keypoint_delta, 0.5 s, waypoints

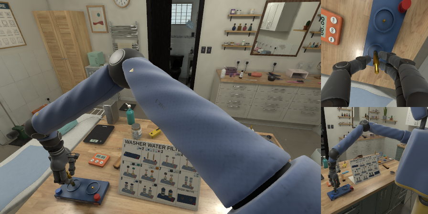R -473 700 471, 0 100 0, 4 0 -100, 17, tips 0 -20 177, 15 19 178, -15 19 178. Base. Camera 807, 0 51 86, 100 0 0

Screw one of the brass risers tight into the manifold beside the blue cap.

R495499496466500485535501517t500500500i500500500m500500500 B500500500
